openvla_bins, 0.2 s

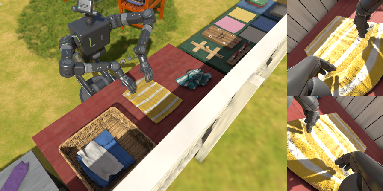R -113 -58 1467, -2 61 79, 89 38 -27, 92, tips 15 -6 125, 21 101 125, 4 101 126, -12 101 121, -28 100 105. L 7 -148 1540, -2 61 79, -50 -69 52, 90, tips 15 6 124, 21 -96 127, 4 -101 125, -13 -101 121, -28 -100 105. Base. Camera 1951, 2 -61 -79

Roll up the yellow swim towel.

129 129 127 128 128 128 244 128 128 128 128 127 128 128 128 128 128 128 128 128 128 128 129 129 128 128 129 128 239 128 128 128 128 128 128 128 129 128 128 128 128 128 128 128 128 128 128
